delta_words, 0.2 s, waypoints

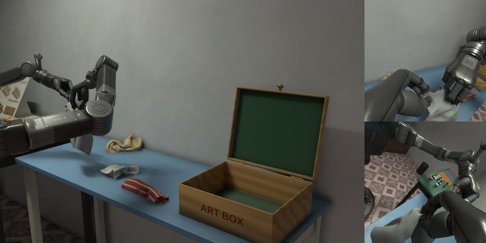R -431 338 1562, -13 99 5, -95 -14 29, 0, tips 17 47 121, 23 59 125, 6 57 124, -10 43 56, -22 42 51. L -499 302 1642, 44 64 -63, -82 0 -57, 0, tips 18 -44 123, 25 -58 126, 6 -51 123, -10 -43 56, -22 -42 51. Base. Camera 615, 0 25 97, 100 1 0

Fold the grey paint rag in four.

R right 1 down 1 tipaway 0t500510496i499491497m500493497r500500500l501499500 L left 1 up 4 away 1 tipaway 1t500486493i497512495m500504498r500500500l501501500 B500500500
